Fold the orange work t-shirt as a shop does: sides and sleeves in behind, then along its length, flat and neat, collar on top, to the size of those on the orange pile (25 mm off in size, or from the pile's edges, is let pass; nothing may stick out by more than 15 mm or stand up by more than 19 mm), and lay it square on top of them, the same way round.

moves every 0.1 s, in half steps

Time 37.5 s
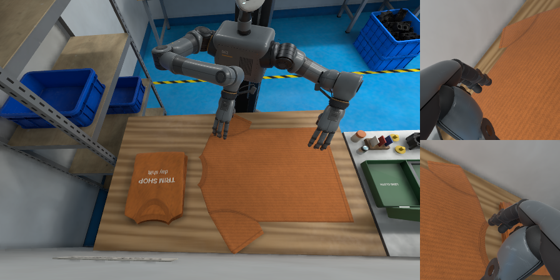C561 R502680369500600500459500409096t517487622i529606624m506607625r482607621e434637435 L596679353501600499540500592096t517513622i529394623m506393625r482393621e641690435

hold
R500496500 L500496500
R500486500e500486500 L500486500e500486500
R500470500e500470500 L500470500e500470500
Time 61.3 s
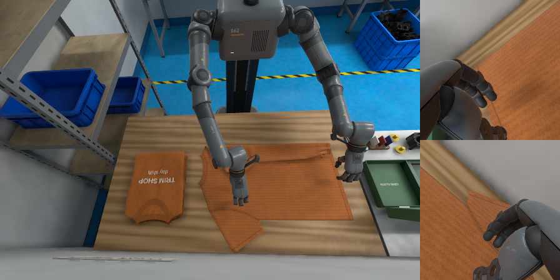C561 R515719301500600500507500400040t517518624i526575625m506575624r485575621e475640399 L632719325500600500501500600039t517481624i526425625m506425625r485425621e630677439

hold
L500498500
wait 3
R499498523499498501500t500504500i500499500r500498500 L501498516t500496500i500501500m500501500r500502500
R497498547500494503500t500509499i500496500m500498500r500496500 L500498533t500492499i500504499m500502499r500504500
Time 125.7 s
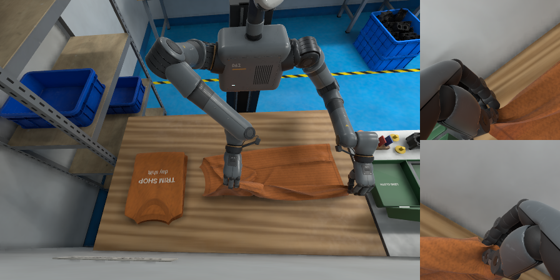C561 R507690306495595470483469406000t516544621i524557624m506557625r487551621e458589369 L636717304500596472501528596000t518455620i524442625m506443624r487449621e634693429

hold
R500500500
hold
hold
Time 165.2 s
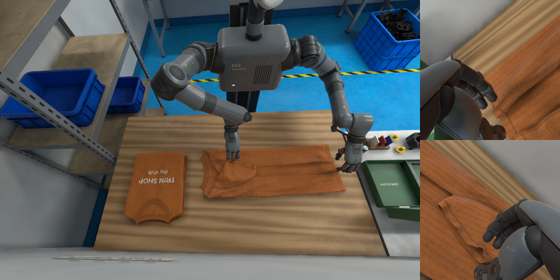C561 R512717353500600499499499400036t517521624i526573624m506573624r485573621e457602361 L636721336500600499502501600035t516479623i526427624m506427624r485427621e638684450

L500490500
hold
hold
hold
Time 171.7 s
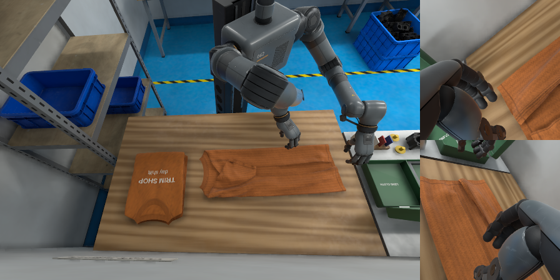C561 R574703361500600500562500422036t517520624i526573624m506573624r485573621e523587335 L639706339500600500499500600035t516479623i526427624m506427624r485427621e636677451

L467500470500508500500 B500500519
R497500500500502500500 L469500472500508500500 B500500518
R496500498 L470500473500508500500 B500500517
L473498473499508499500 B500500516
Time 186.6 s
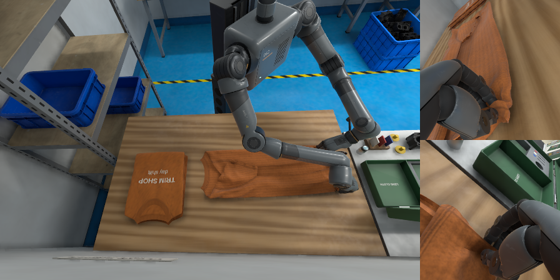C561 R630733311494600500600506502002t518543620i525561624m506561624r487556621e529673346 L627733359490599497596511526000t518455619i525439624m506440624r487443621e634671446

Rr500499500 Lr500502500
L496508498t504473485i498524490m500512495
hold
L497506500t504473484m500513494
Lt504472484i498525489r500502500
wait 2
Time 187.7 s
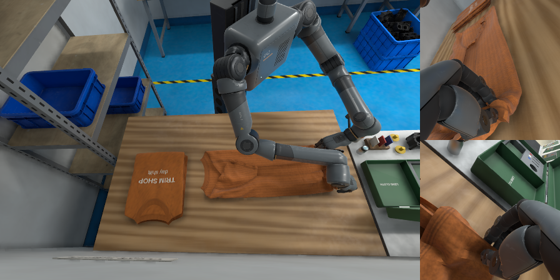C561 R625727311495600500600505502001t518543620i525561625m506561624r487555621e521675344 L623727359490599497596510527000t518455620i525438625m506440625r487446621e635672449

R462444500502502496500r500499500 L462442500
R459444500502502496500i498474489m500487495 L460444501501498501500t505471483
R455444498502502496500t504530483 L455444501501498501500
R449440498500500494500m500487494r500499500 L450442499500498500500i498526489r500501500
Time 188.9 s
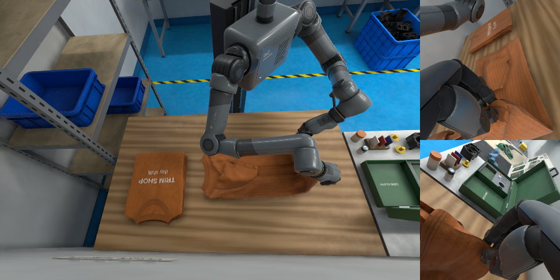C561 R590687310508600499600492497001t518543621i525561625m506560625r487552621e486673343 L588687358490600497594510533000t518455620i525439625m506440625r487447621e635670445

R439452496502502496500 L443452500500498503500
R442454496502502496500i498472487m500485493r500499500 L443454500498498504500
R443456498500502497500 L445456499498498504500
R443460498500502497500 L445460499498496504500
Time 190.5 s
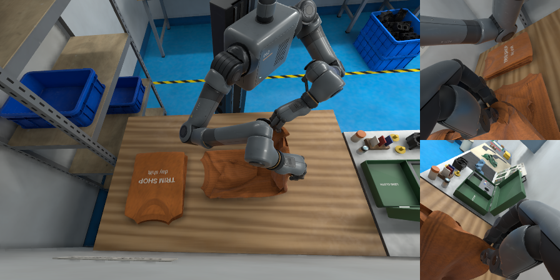C561 R556664309516599499598484492001t518543621i525561626m506560625r487551621e465670354 L554665357484598494591517537000t518455620i525439625m506440625r487447621e627667429

hold
hold
hold
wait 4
R504500499 L503500500
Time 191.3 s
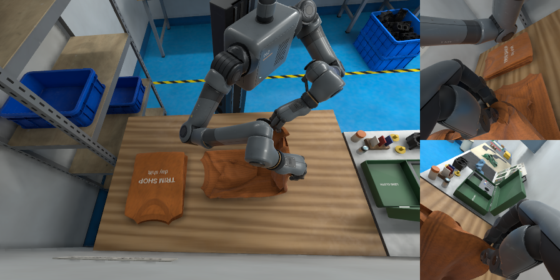C561 R556664309516599499598484492001t518543621i525561626m506560625r487551621e465670354 L554665357484598494591517537000t518455620i525439625m506440625r487447621e627667429

R507500496 L506500497500498500500 B498500499
R509500495 L509500495 B496500498
R509498495 L507500493 B494500497
R509498492 L507498493 B493500496
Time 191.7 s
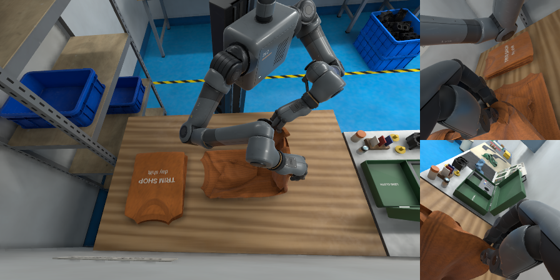C561 R556665309516599499598484492001t518543621i525561626m506560625r487551621e465670354 L554665357483598494591518538000t518455620i525439625m506440625r487447621e626667430

R512500489 L510498491 B493500495
R517500489 L516500488 B492500495
R522500488499498499500t505532481 L520500487500498500500 B490500495
R523500487 L522500485 B489500494
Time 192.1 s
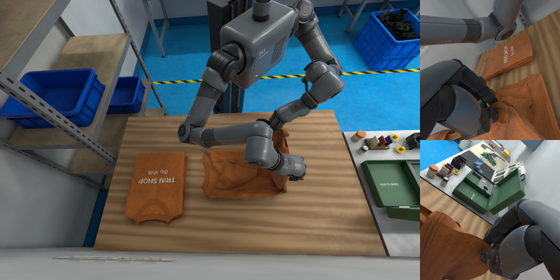C561 R555665308516599498598484491001t518543621i525561626m506560625r487551621e463669354 L554665356483598494591518537000t518455620i525439625m506440625r487447621e624666431

R526498487500498500500 L520500487499498499500 B488500493
R528498483500498500500 L523500484 B487500493
R529500481 L526500481500496500500 B487500493
R532500482499498499500 L529500481 B486500492
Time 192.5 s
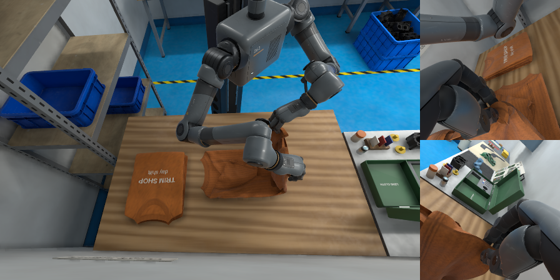C561 R554664308516599498598484491001t518543621i525561626m506560625r487551621e462667355 L553665356484598494591517537000t518455620i525439625m506440625r487447621e621665433

R535500482500496500500 L529500481500498500500 B485500492
R535498482500496500500 L529498481500498500500 B484500491
R536498480 L531498480500496500500 B484500491
R538500479499498499500 L532500479500496500500 B484500491
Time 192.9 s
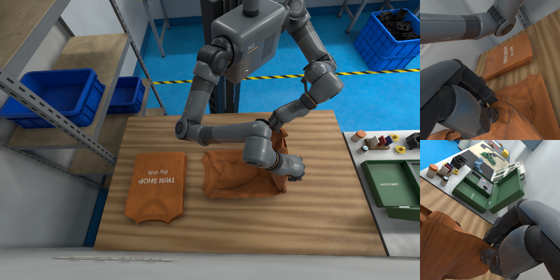C561 R554664308516599498598484490001t518543621i525561626m506560625r487551621e461665356 L553665356483598494591518536000t518455620i525439625m506440625r487447621e617663435

R539500480499496499500 L532500479500496500500 B484500491
R541500479500496500500 L535500479500496500500 B484500491
R541498479500496500500 L535500479499496499500 B483500491
R541498479 L535500479 B483500491
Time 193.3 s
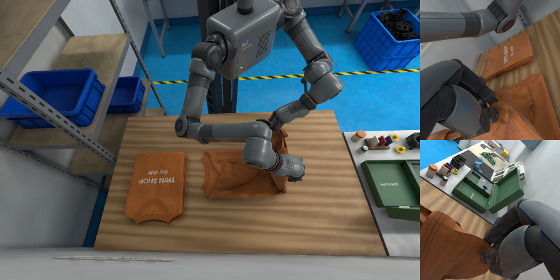C561 R554665308516599499598484491001t518543621i525561626m506560625r487551621e461663358 L553665356484598494591518537000t518455620i525439625m506440625r487447621e613661438

R539498480499496499500 L532500479500496500500 B483500491
R538500479 L532500479 B484500491
R539500480500496500500 L532500479500496500500 B484500491
R538500482 L533500480 B485500491
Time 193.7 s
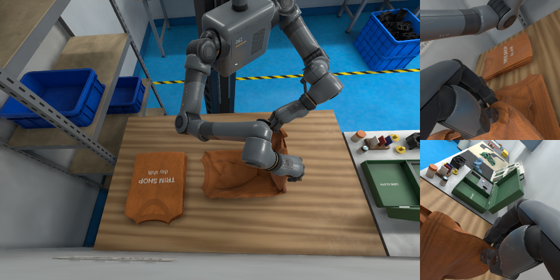C561 R554664308516599499598484491001t518543621i525561626m506560625r487551621e462660361 L552665356484598494591517536000t518455620i525439625m506440625r487447621e609659440

R538500482499498499500 L532500482500496500500 B485500492
R536498483499496499500 L530498483 B486500492
R535498485 L528498483499496499500 B486500493
R532500484500498500500 L526500484 B487500493
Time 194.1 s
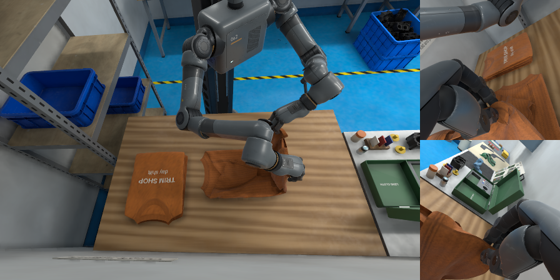C561 R554664308517599498598483491001t518543621i525561626m506560625r487551621e463658364 L553664356484598494591517537000t518455620i525439625m506440625r487447621e605657442

R530500486500496500500 L526500487500498500500 B488500494
R529498487 L525500488500498500500 B490500494
R527500488 L523500487500496500500 B490500495
R523500490499498499500 L520500490 B491500495
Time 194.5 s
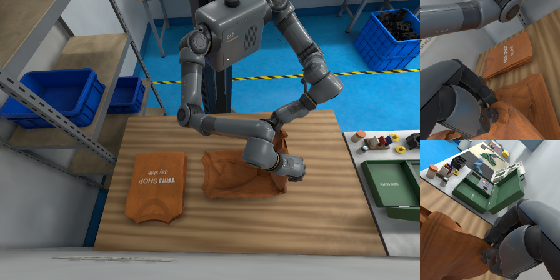C561 R554665308516599499598484491001t518543621i525561626m506560625r487551621e465655366 L553665356484598494591518537000t518455620i525439625m506440625r487447621e603656444

R520498492 L517500492500498500500 B492500496
R517500495500498500500 L513500493 B494500496
R517500495 L513500493500498500500 B495500497
R514500495 L512500495 B496500498
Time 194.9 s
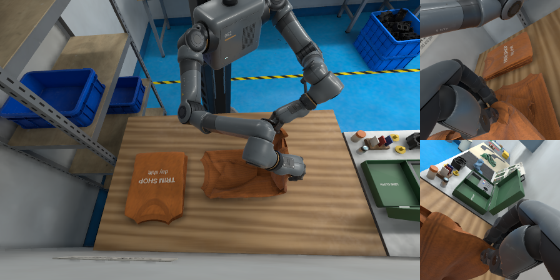C561 R555664308517599499598483491001t518543621i525561626m506560625r487551621e466654368 L553665356484598494591518537000t518455620i525439625m506440625r487447621e601655445

R511500498500498500500 L510500499500498500500
R508498500 L507498502 B499500500
R506500500
hold
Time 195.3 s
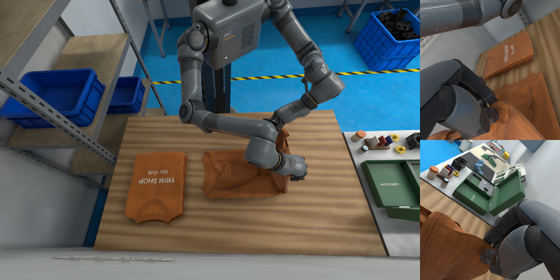C561 R556664308517599499598483492001t518543621i525561626m506560625r487551621e467653368 L554665356484598494591518537000t518455620i525439625m506440625r487447621e601655445

L500500500
hold
hold
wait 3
R490498504499500499500 L487498504
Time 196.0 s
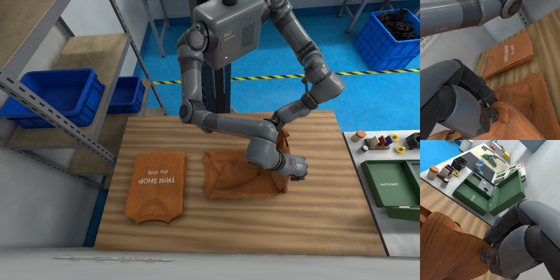C561 R556664308517599499598483492001t518543621i525561626m506560625r487551621e467653368 L554665356484598494591518537000t518455620i525439625m506440625r487447621e601655446

R480496508 L476500506499498501500
R469502504500502497500 L467506506
R463510501 L464512503499498501500
R458520498500502497500 L459518500500498503500
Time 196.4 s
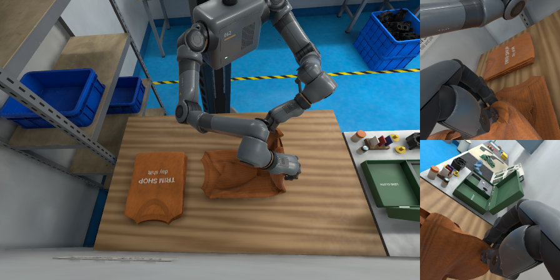C561 R550665309518598498598482491001t518543621i525561626m506560626r487551621e462656370 L548666357483598492590519538000t518455620i525439625m506440625r487447621e600657446

R455524498500502497500 L455522498498498504500
R450528499500502497500 L452526498498498504500
R449528501499502496500 L450528499498498504500
R448534499500502494500 L448532502498498504500
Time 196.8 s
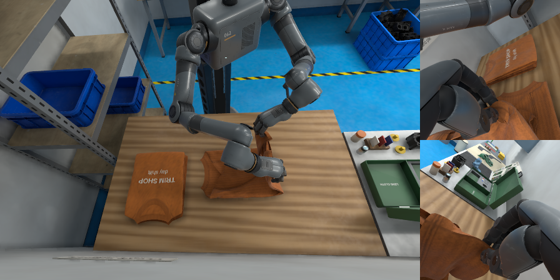C561 R541670309520598497597479489001t518543621i525561626m506560626r487551621e453660374 L539671356481598492589521540000t518455620i525439625m506440625r487447621e595661446

R445538499 L446536500497496503500e490512504
R443540498500502497500 L443538500497496503500e497504503
R442542499499502496500 L443542500498498504500e492508500
R441544500499502496500 L442544502498498504500e493506498
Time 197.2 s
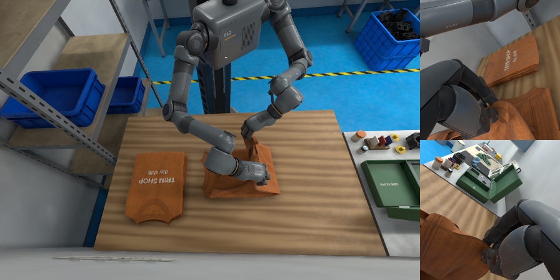C561 R527680308524597497596476488001t518543621i525561626m506561626r487551621e444665380 L525680356478597490588524541000t518455620i525439625m506440625r487447621e593663446

R439546499500502497500 L442546502498498504500e500494494
R441550497502502496500 L443548500498496504500e499492493
R442550499502502496500 L445550499498496504500e483506496
R445552499500502497500 L445550499497498506500
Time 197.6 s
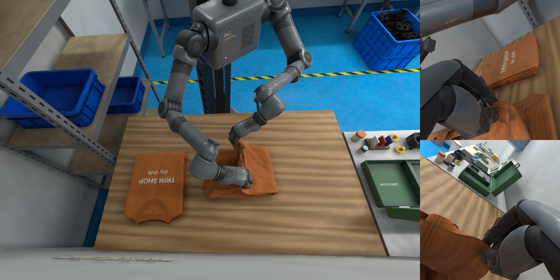C561 R514691308527596496595473486001t518543621i525561626m506561626r487551621e437669387 L512691356476596488586527543000t518455620i525439625m506440625r487447621e591663444

R445552499499502496500 L445550499496498504500
R445552499 L446550500497496503500
R448550499500502497500 L449550501498496504500
R452552498500502497500 L452548501
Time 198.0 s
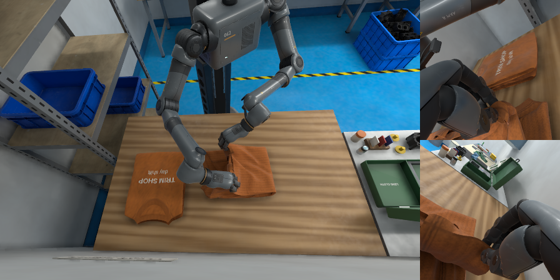C561 R502702307530595495594470485001t518544621i525561626m506561626r487551621e433672392 L500703355473595486584530544000t517454620i525439625m506440625r487447621e583668444

R456550500500502497500 L456548500497498503500
R459548500499502499500 L459546500497498503500
R462544500499502499500 L463544501499498501500
R467540500 L469538501499498501500e480502493
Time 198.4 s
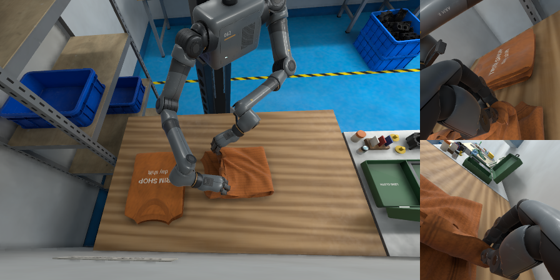C561 R494712307531595494593468484001t518544621i525561626m506561626r487551621e432674396 L492712355472595485584532545000t517454620i525439625m506440625r487447621e575671444

R473534500500502497500 L474534502499498501500e491494490
R486518499 L486520499e496494493
R497506500500500500500
hold
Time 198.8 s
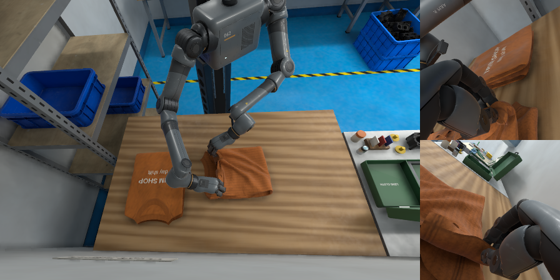C561 R489718307533594494593467483001t518544621i525561626m506561626r487551621e432675397 L488718355472595484583532546000t517454620i525439625m506440625r487447621e574670443

hold
hold
hold
R499498501
R499498501
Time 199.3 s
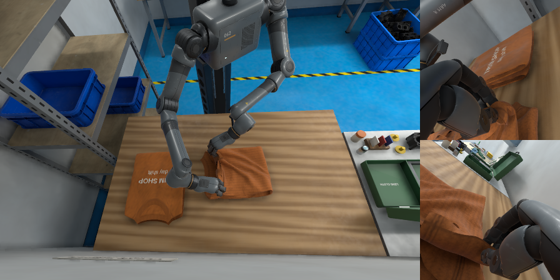C561 R489718307532594494593467483001t518544621i525561626m506561626r487551621e432675397 L488718355472595484583532546000t517454620i525439625m506440625r487447621e574670443

hold
hold
hold
hold
hold
hold
hold
hold
hold
hold
hold
hold
hold
hold
hold
hold
hold
hold
hold
hold
hold
hold
hold
hold
hold
hold
hold
hold
hold
hold
Li498526488
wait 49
R511488500 L511488500
R523478501500498503500 L523476501501502499500
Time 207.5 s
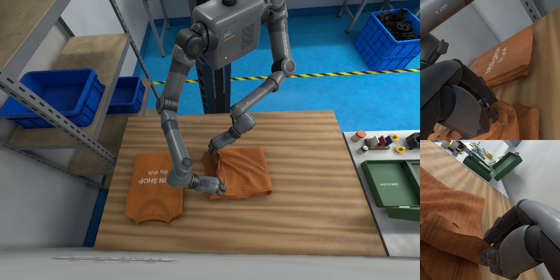C561 R491716307532595494593467483001t518544621i525561626m506561626r487551621e432675397 L489716355472595484583532546000t517455620i525439625m506440625r487447621e575670443

R531470499 L531470501
R535466500500500503500 L535468500503502497500
R538464500501500504500 L535464500503504497500
R540460499501498504500 L538458500502504496500
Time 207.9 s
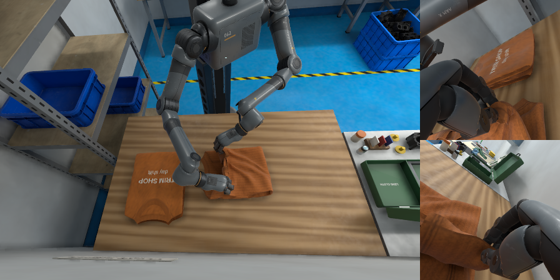C561 R499709307529596495594470484001t518544621i525561626m506561626r487551621e433673394 L497708355473595486585530544000t517455620i525439625m506440625r487447621e581667443

R543456499500498503500 L542458502502502496500
R547456501500498503500 L545454499502502496500
R550452501500498506500 L547452501502504496500
R551452502501498504500 L550450501503504497500
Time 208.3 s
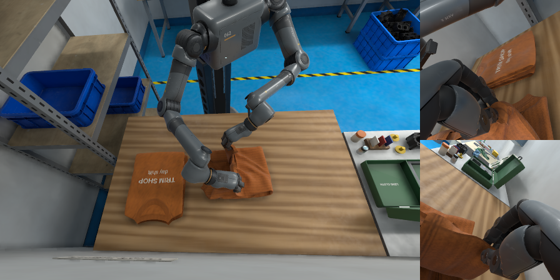C561 R509699307526596496595474486001t518544621i525561626m506561626r487551621e435671390 L507698355476596488586527542000t517455620i525439625m506440625r487447621e589663443

R552448501500498503500 L552448501503502497500
R554446500500498503500 L552446501503502494500
R555444501501496504500 L552442501503504494500
R554440502501496504500 L552438501502504496500
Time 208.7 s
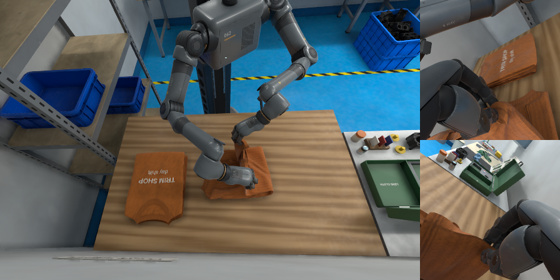C561 R521687307523597497596476488001t518543621i525561626m506561626r487551621e441667384 L519686355479597490588524541000t517455620i525439625m506440625r487447621e596657443

R552436501498498504500 L551434502502504496500
R552430501498498504500 L550428501503504494500
R551430502501496504500 L550428501
R551432502501496504500 L550430501503502497500e524458497
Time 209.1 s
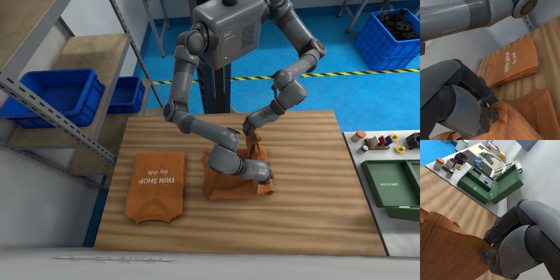C561 R532672308520598498597480490001t518543621i525561626m506561626r487551621e448661376 L530670356481598491589521539000t517455620i525439625m506440625r487447621e602650443

R551436502500498503500 L550438501503504497500
R551442502500498503500 L550446501502504496500
R551452502500498503500 L548454502
R551462502499498501500 L548466502501502499500
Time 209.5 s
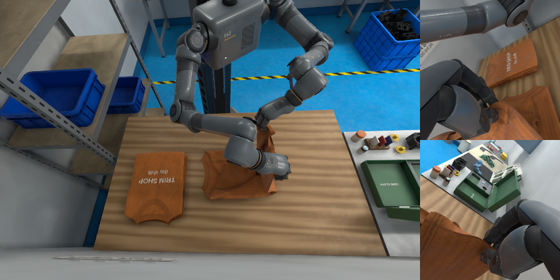C561 R543660308518598498598482491001t518543621i525561626m506561626r487551621e457655370 L541658356483598493591519538000t517455620i525439625m506440625r487447621e606642443

R548476502 L550480501
R548486502 L550490501501500499500
R548498502500500500500 L550502501
R547508503 L548512499
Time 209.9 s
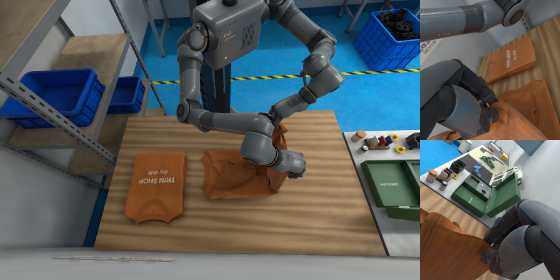C561 R554658308517598498598483492001t518543621i525561626m506561626r487551621e465651368 L551657357483598493591518537000t517455620i525439625m506440625r487447621e609641445

R544514503 L544518500
R538516503 L538518500
R521512502 L523510501
hold
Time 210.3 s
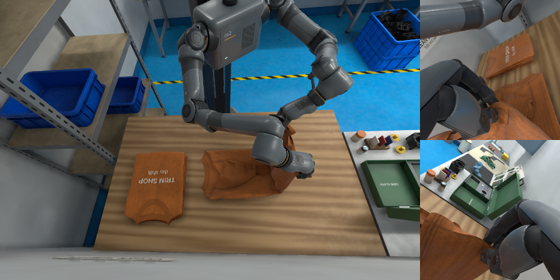C561 R561661309517598498598483492001t518543621i525561626m506561626r487551621e470651368 L558660357483598494591518537000t517455620i525439625m506440625r487447621e611642448

L499500501
R497498500
L500500500
hold
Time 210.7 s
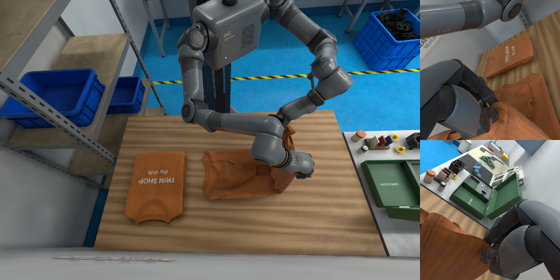C561 R560661309518598498598482492001t518543621i525561626m506561626r487551621e470652368 L558660357483598494591518537000t517455620i525439625m506440625r487447621e611642448

hold
hold
hold
hold
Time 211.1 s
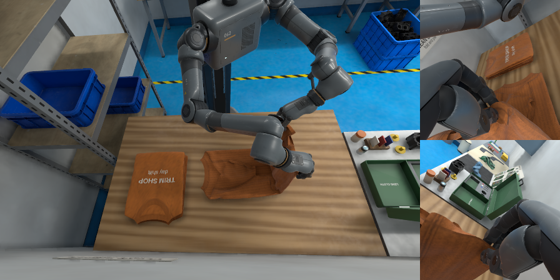C561 R560661309518598498598482492001t518543621i525561626m506561626r487551621e470652368 L558660357483598494591518537000t517455620i525439625m506440625r487447621e611642448

hold
hold
hold
hold
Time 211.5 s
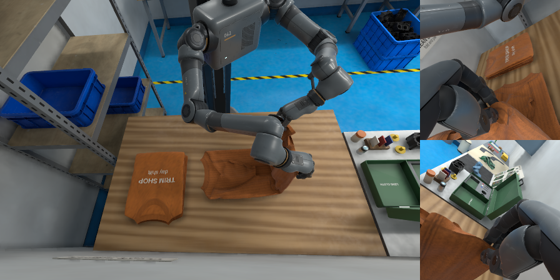C561 R560661309518598498598482492001t518543621i525561626m506561626r487551621e470652368 L558660357483598494591518537000t517455620i525439625m506440625r487447621e611642448

hold
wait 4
R487508501 L489510500
R472518499 L477522499
R462524497 L466530499499498499500
